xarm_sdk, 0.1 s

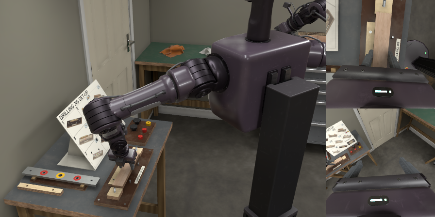R 362 -412 516, 71 24 -66, 26 -96 -7, 110. L 411 326 54, 29 -28 -91, -71 -71 0, 43. Base. Camera -674 795 968, 75 -46 -47, -52 -85 -1
right.set_servo_cartesian([361.6, -411.9, 516.5, -173.8, -48.7, 10.3])
right.set_gripper_position(850)
left.set_servo_cartesian([410.9, 325.7, 54.0, -180.0, -23.9, -44.9])
left.set_gripper_position(332)
base.move(0.0, 0.0, 0.0)

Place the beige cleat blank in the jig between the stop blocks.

right.set_servo_cartesian([361.5, -411.9, 516.5, -173.8, -48.7, 10.3])
left.set_servo_cartesian([411.8, 327.0, 48.4, -179.9, -23.9, -44.9])
left.set_gripper_position(249)
base.move(0.0, 0.1, 0.0)
